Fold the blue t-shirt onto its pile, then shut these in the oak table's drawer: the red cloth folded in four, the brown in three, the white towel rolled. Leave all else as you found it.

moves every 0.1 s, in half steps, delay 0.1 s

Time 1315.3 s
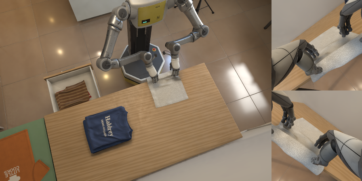C570 R543900421512599492541488409045t514520634i525582635m506581635r488582631e442840424 L581900434496599486476512596045t514479634i525418636m507418635r488418631e646869519

R496514516471500490500i500502500 L494514515471500490500
R496516516471500490500 L494516515471500490500
R496516516469498490500 L496514514469500490500e491514539
R494516515469498490500 L496514514469500488500e494510536
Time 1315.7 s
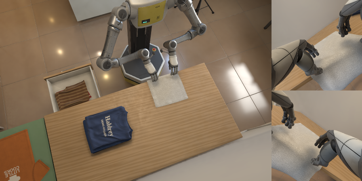C570 R542902423519594471539465414050t513518634i525584635m506584635r488585631e441848430 L580902436503594465477535591050t513482634i525416636m507415635r488416631e644874529

R494516515471500489500 L496516514469500488500e492512535
R494516513471500489500t500499500i500501500m500501500r500501500 L496518514471500490500e490512533
R499520510473500491500t500498500i500502500m500502500 L497520510473500491500t500502500i500498500m500499500r500498500e491510525
R499524506475500493500 L497524506475500493500e492508515
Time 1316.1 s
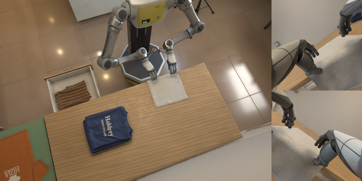C570 R541904425527583451535444425051t513517634i525584635m506584635r488585631e441856435 L580905438511583445481556580050t513482634i525416636m507415635r488416631e642876537

R500526502477500493500 L500526504477500493500
R500524502479500491500t500502500i500498500m500498500r501499500 L500524502479502491500t500497500i500503500m500502500r500502500
R500518502481500492500t501505500i500495500m500495500r501495500 L500518500481502494500t501494500i500505500m500505500r500505500
R500514500487500494500t501505500r500495500 L500514498486500496500i500506500m500505500
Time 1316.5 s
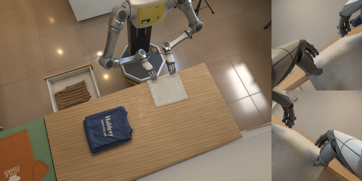C570 R541909425532571437531429437053t513516634i525586635m506586635r488586631e443862439 L580909438515571431485571569052t513484634i525415636m507415635r488414631e639878540

R500510498488500497500t501504500i500495500m500495500r500495500e512506501 L500510498488500497500t500499500i500502500m500501500r500505500
R500508498488500497500t500502500i500498500m500499500 L500508498488500497500t500494499i500505499m500502500
R500508496488500497500t500508499i500495499m500498499 L500510498488500497500t500499500i500501500r500501500
R500510498490500497500t500501500i500499500m500499500 L500510498490500497500t500497500i500503500r500501500
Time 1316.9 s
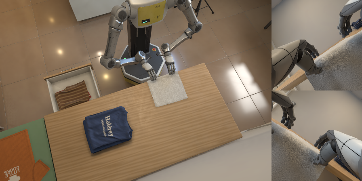C570 R542912424534562430529422444043t514521634i525580635m506580635r489580631e446864441 L580912437517563424487578561043t514479634i525421636m507419635r488420631e638879539

R500506500494500497500t500503500i500497500m500498500r500497500 L500504500494500497500t500501500i500499500m500501500
Rt500498501i500501501m500499501r500499500 L500500500m500501500
Ri500501500
Rr500502500
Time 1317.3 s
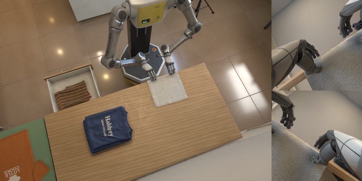C570 R542913423535558427527419448037t514524634i525577635m506579635r489578631e447866442 L580913437519558421489581557039t514477634i525422635m507421635r488421631e637880538

Rt500499500r500501500
hold
hold
hold
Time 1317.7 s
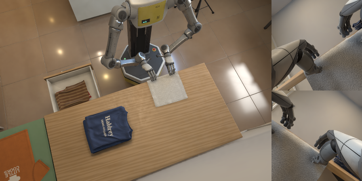C570 R542913423535558427527419448040t514523634i525579635m506579636r489579631e447865442 L580913437518559421489581558039t514477634i525421635m507421635r488421631e637880538

hold
hold
hold
hold
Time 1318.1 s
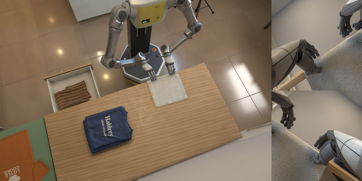C570 R542913423535558427527419448040t514523634i525579635m506579636r489579631e447865442 L580913437518559421489581558039t514477634i525421635m507421635r488421631e637880538

hold
hold
hold
hold
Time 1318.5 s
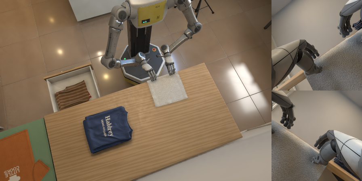C570 R542913423535558427527419448040t514523634i525579635m506579636r489579631e447865442 L580913437518559421489581558039t514477634i525421635m507421635r488421631e637880538

hold
hold
hold
hold
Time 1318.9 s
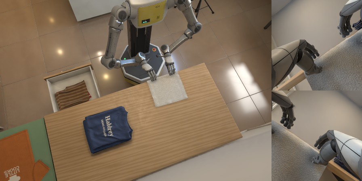C570 R542913423535558427527419448040t514523634i525579635m506579636r489579631e447865442 L580913437518559421489581558039t514477634i525421635m507421635r488421631e637880538

hold
hold
hold
hold
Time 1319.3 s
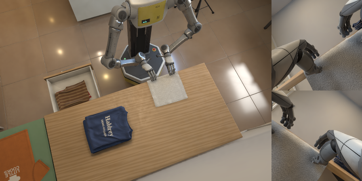C570 R542913423535558427527419448040t514523634i525579635m506579636r489579631e447865442 L580913437518559421489581558039t514477634i525421635m507421635r488421631e637880538

hold
hold
R500500500511500505500t500502500i500499500m500498500r500499500 L500500500512500503500t500499500i500501500m500501500r500502500
R500502500525500509500t500504499m500498499r500496500 L500502500525500509500t500497500r500504500
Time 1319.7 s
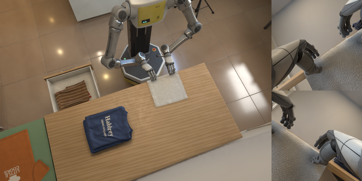C570 R542913423535558427527419448040t514523634i525579635m506579636r489579631e447865442 L580913437518559421489581558039t514477634i525421635m507421635r488421631e637880538

R500502500529500510500t501508499i500496500m500497499r500494500e488480484 L500502502529500510500t501492498i499504499m500502499r500505500
R500500500529500510500t500499500i500501500m500501500r500501500 L500502502529500510500t500501500i500499500m500499500r500498500
R500496500529500511500i500501500 L500496500529500510500m500499500e511492493
R498492500527500511500 L500492500527500509500
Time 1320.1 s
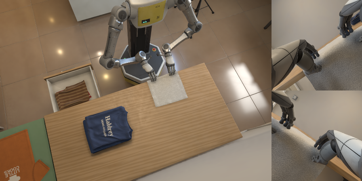C570 R542914424530575441532433433032t515528634i525576635m506576635r489575631e444862439 L580915437514575435484567573033t515472633i525424635m507423635r488425631e638879540

R500490500527500509500m500502500 L500490500527500509500
R500488500527500509500e494474479 L500488500527500509500
R500490500527500509500e497472477 L500490500527500509500
R500490500527500509500e496472479 L500490500527500509500
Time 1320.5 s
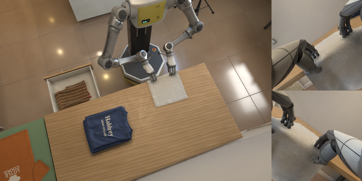C570 R542913424524588458537452421039t514523634i525578635m506579635r489579631e442857436 L580913437507587452480548585040t514477634i525421635m507421635r488421631e640877537

R500488500527500509500e498472480 L500490500527500509500
R500490500527500509500e501470478 L500492500529500510500
R500490498527500509500m500499500 L500492500529498510500
R500490498525500509500 L500492500527498509500i500501500m500502500
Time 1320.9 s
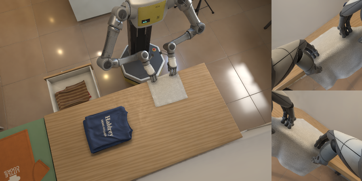C570 R541912425518596477540472413040t514523634i525579635m506580635r489579631e441851431 L580912438500596471477528593040t514477634i525421635m507420635r488421631e642875532

R500494502515500506500m501498500 L500494502516500504500
R500498502506500503500 L500498502506500501500m500503500
hold
hold
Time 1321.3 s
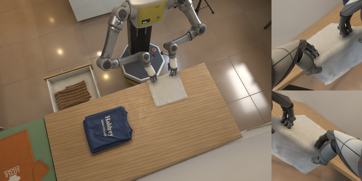C570 R541911425513599489541485410039t514523634i525578635m507579635r489579631e441847429 L580911438497599484475515596040t514477634i525421635m507421635r488421631e643873527

hold
Rm499499500 Lm500502501
hold
hold
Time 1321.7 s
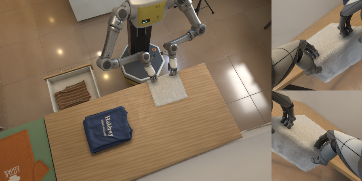C570 R541911425513599489541485410039t514523634i525578635m507579635r489579631e441847429 L580911438497599484475515596039t514477634i525422635m507422636r488421631e643873527

L500502502
Lm499501500
hold
hold
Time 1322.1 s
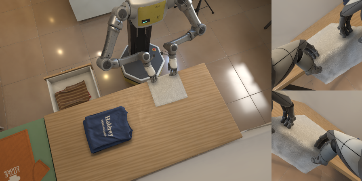C570 R541911425513599489541485410039t514523634i525578635m506579635r489579631e441847429 L580911438497599484475515596039t514477634i525422635m506422636r488421631e643873527

Rm500499500 Lm500500499
hold
hold
hold
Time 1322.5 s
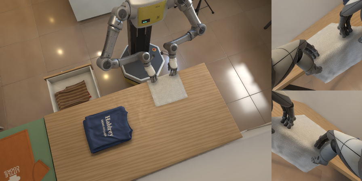C570 R541911425513599489541485410039t514523634i525578635m507579635r489579631e441847429 L580911438497599484476515596039t514477634i525422635m506422635r488421631e643873527

hold
hold
Lm500500501
hold
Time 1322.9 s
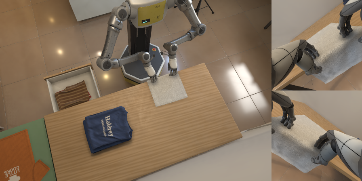C570 R541911425513599489541485410039t514523634i525578635m507579635r489579631e441847429 L580911438497599484476515596039t514477634i525422635m506422635r488421631e643873527

hold
L500486498506500503500t500498500i500502500m500502500r500503500
L500472496512500503500t500497500i500501500m500501500r500505500e512484469
L503466494514500504500t501490498i499505499m500503499r500506500
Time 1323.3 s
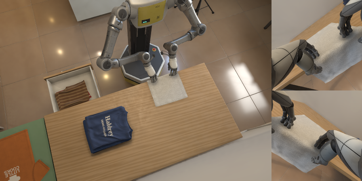C570 R541911425513599489541485410039t514523634i525578635m507579635r489579631e441847429 L580910438496599486475513596039t514477634i525422635m506422635r488421631e643873526

L503466488511500505500t500498500i500502500m500503500r500502500
L512478465510500503500m500501500r500502500
L524490436506500501500t500498500i500501500m500501500r500502500
L527496423504500502500t500501500i500501500m500501500r500501500e506472446
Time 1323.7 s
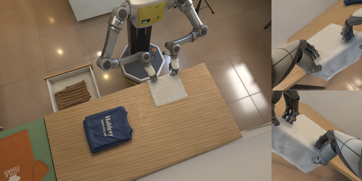C570 R541911425513599489541485410039t514523634i525578635m507578635r489579631e441847429 L581904434493600495475503597031t515472634i525425635m506425635r488426631e645869519

L527496423504500502500t500499500m500501500r500499500
L527496423t500493498i500505499m500503499r500499500
L527496423502500500500t500501500i500500501m500501500
L527496423502500500500t500498500i500501500
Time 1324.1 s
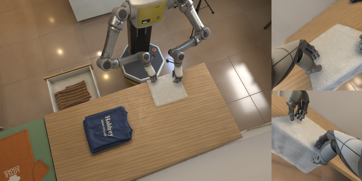C570 R541911425513599489541485410039t514523634i525578635m507578635r489579631e441847429 L587904417492600498475499597028t515471633i525427635m506426635r488427631e646864508

L527496423502500502500t500493499i499504499m500502500e492472449
Rm499500500 L527498423502500502500t500501501i500501500m500500501e490470446
L527498427502500500500t500496500i500503500m500502500
Rm500501501 L517504456t499506501i501497501m500499500
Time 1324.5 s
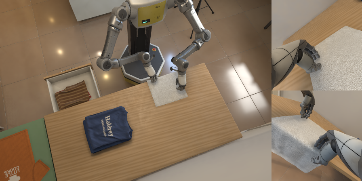C570 R541911425513599489541485410039t514523634i525578635m506578635r489579631e441847429 L593904400490599502476496597020t516466633i524430634m506428635r488427631e644858496

L505512489500498500500
L500518502
L500518502i500499500
Rm500501500 L500518502
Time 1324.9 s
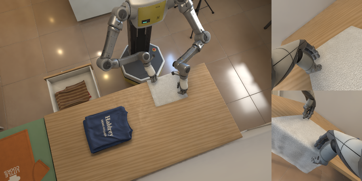C570 R541911425513599489541485410039t514523634i525578635m506578636r489579631e441847429 L595906394490599503475494597027t515471634i525428635m506427635r488427631e642857493

R500498500502500500500t500502500i500499500m500498500r500498500 L500518502500500500500
R502486500506500503500m500499500r500495500
R502472498512500503500t501509498i500496499m500497499r500494500 L500502502
R502464496514500504500t500502500i500498500m500498500r500499500 Lm500500501
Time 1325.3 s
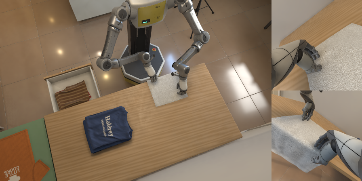C570 R541909425512599493541488409036t514525634i525578635m506577636r489576631e441844427 L595910394490599503475494597027t515471634i525428635m506427635r488427631e641858493

R503466490511500505500t500504500i500498500m500498500r500498500e507460475
R512478465509500505500t500508499i499496500m500497500r500498500e513460473 Li500499500
R523490438506500503500t500500501i500499500m500498500r500499500e517464476
R527496429504500500500t500501500i500499500e519470478
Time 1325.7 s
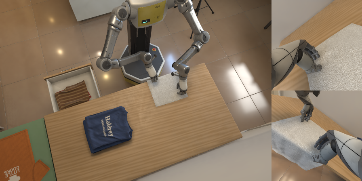C570 R543904421509600500541496409028t515530634i525575635m506575635r489573631e443838423 L595910394490599503475495597028t515471634i525428635m506427635r488427631e641858493

R525496426504500500500t499496501i501500501m500499500e520472480
R525496426504500500500e524474481
R525496428504500500500i500499500
R527494429502500500500t500499500 Lm501499501
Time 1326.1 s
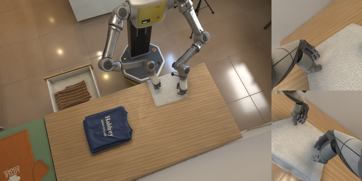C570 R548904405508600504541501409027t515530634i525573636m506573635r489574631e447832419 L595910394490599503475495597027t515471634i525427635m506428635r488427631e641858493

R527494427502500500500
R525496426502500502500e536480484
R522498432502500502500e538480484
R513506459
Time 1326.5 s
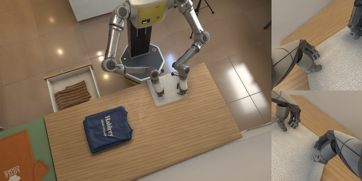C570 R554903388507600507541504409028t515529634i525573635m506573635r489574631e454828415 L595910394490599503475495597028t515471634i525427635m507428635r488427631e641858494

R503512488 Li499499501
R500516502500500498500 Lm499498501
R498518504
R498518502500502500500 Lm499498500
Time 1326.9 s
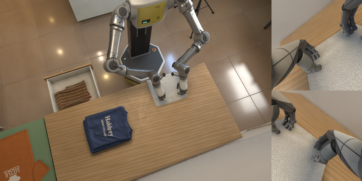C570 R556906383507599509541505409028t515529634i525573635m506573635r489574631e457828415 L595910394490599503475495597028t515471634i524427636m507428635r488427631e641858494

R500516500 L502500500i501500500
R505508491500500500500 L505500491
R509502479 L508500481
R509498475 L509500477
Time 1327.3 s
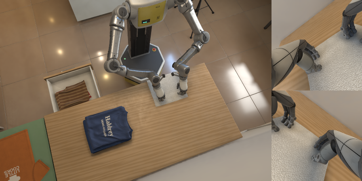C570 R556910382507599509541506409028t515529634i525573635m506572635r489574631e458830415 L596910393490599503475495597027t515471634i525428636m506428635r488427631e641858493

R509498475 L509500475
R509498475m500501501 L509500475m501498501
R509498475e523492495 L509500477i500498500
R509498475 L509500477
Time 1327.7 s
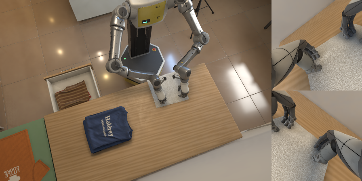C570 R558910376507599509541506409027t515529634i525573635m506572635r489574631e462830414 L598910387490599503475494597027t515471634i525428636m506428635r488427631e639856489

R509498473m501502500 L509500475m500497502
R509498473 L507500475i500498500
R509498475 L509500477
R509498475m500502501 L509500477
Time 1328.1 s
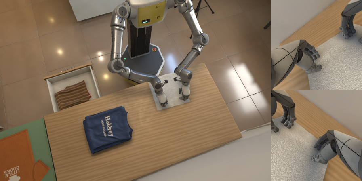C570 R561910370506599509541506409028t515529634i525573635m507572635r489574631e466828414 L599910382490599503475494597027t515471634i525428635m507428635r488427631e637855486

R509498475 L509500477m500496502e490486479
R509498475 L509500477m500496502
R509498475 L509500475m500495502
R509498475 L509500475
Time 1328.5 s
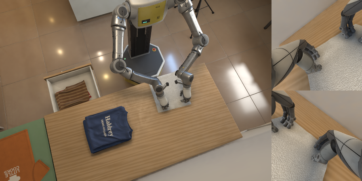C570 R563910364506599509541506409028t515529634i525573635m507573635r489574631e470828413 L602910376490599503475494597027t515471634i525427635m507429635r488427631e635852482

R507498475m499501500 L509500477
R509498475 L509500477m500494501
R511498475e532494498 L509500477
R509498475 L509500477
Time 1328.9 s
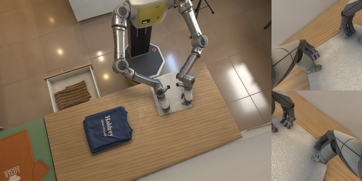C570 R565910358507599509541506409028t515529634i525573635m506573635r489574631e474827413 L603910370490599503475494597028t515471634i525427635m506428635r488427631e632850478

R507498473 L509500475
R509498475 L509500477i501500500
R509498475 L509500477m500496502
R509498475m501500500 L509500477
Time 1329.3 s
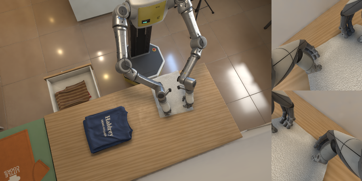C570 R567910352507599509541506409028t515529634i525573635m506573635r489574631e480826413 L605910365490599503475494597028t515471634i525427635m506427635r488427631e629848473

R507498475 L509500477
R509498477 L509500477
R509498477 L509500477i499500501
R509498475m500501501 L509500477
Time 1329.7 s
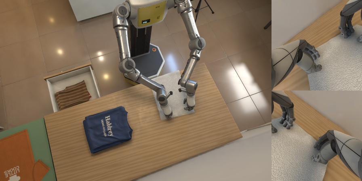C570 R569910346507599509541506409028t515529634i525573635m507573635r489574631e486826413 L608910359490599503475494597028t515471634i526427635m506427635r488427631e624845469

R509496475 L509500477
R509496477 L509502477
R509498477 L509502477500500500500i500499500
R509498475 L507502477
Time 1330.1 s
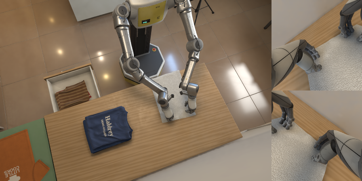C570 R571910340507599510541506409028t515529634i525573635m507573636r489574631e495827415 L610910353490599503475494597027t515471634i525428636m506427635r488427631e617841464

R507498477 L506500481
R503498488 L505498493
R500496500498500502500 Li500498499
R497496506 L499500508
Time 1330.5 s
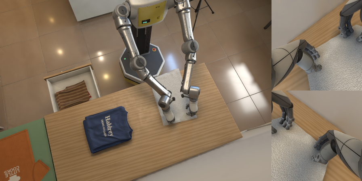C570 R573910335507599510541506409027t515529634i525573635m507572635r489574631e506828419 L611910348490599503476494597027t515471634i525428636m506427635r488427631e607836457

Rm499502500 Li501498500m500495502
hold
Li500500501
hold
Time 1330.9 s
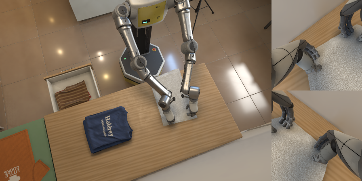C570 R573910334506599509541506409028t515529634i525573635m506573635r489574631e507828419 L611910348490599503475494597028t515471634i525426635m506427635r488427631e606835457

hold
hold
Rm501501500
R497494508 L497498510
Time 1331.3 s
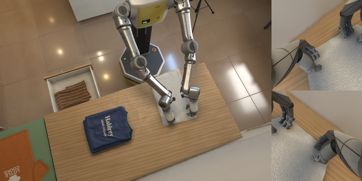C570 R573910334506599509541506409028t515529634i525573635m506573635r489574631e507828419 L611910348490599503475495597028t515471634i525427636m506427635r488427631e606835457

R497482508496500500500m501501501 L497488512498500500500
R497472510494500497500e460480479 L496476514494500499500
R495468511494500497500m500499500 L498470514492500499500
R492470519494500497500t500498500i500502500m500501499r500502500 L494470519492500499500t500503501i500498500m500500499r500497500
